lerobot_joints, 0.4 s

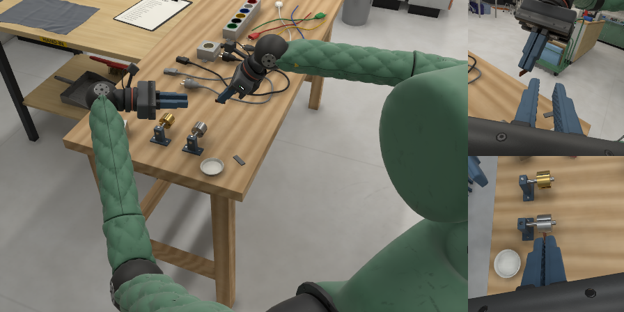R joints 74 38 -79 95 -103 53 1, 901 -53 168, 36 51 -78, 81 -58 -1, 2. L joints 43 8 -10 71 99 -100 110, 895 63 197, -25 -96 -15, -97 26 0, 18. Torso joints 698. Camera -65 320 951, 66 -28 -70, -39 -92 0
{"right_j1.pos": 73.8, "right_j2.pos": 38.3, "right_j3.pos": -78.8, "right_j4.pos": 95.2, "right_j5.pos": -103.4, "right_j6.pos": 53.5, "right_j7.pos": 1.4, "right_grip.pos": 2, "left_j1.pos": 43.1, "left_j2.pos": 8.4, "left_j3.pos": -10.3, "left_j4.pos": 70.7, "left_j5.pos": 99.0, "left_j6.pos": -100.0, "left_j7.pos": 110.5, "left_grip.pos": 16, "t1.pos": 698.1}

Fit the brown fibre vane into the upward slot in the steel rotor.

{"right_j1.pos": 73.9, "right_j2.pos": 35.8, "right_j3.pos": -80.1, "right_j4.pos": 98.0, "right_j5.pos": -119.7, "right_j6.pos": 57.5, "right_j7.pos": 28.8, "right_grip.pos": 0, "left_j1.pos": 41.0, "left_j2.pos": 16.0, "left_j3.pos": -10.3, "left_j4.pos": 77.1, "left_j5.pos": 106.8, "left_j6.pos": -101.0, "left_j7.pos": 113.8, "left_grip.pos": 16, "t1.pos": 698.3}
